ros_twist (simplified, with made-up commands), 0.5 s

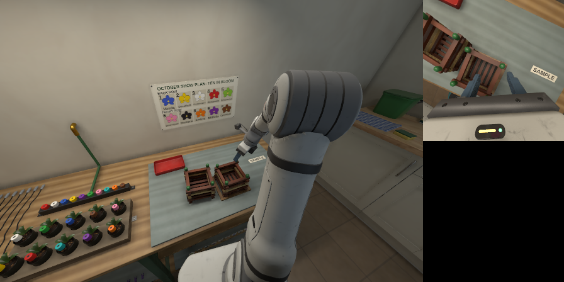R 503 -131 206, 26 20 -95, 61 -79 0, 60. Camera 8 131 726, 77 -17 -62, -22 -98 0

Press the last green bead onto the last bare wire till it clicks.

twist: {linear: {x: -0.116, y: 0.029, z: 0.031}, angular: {x: -0.35, y: 0.45, z: 0.00}}
gripper: {position: 0.060}
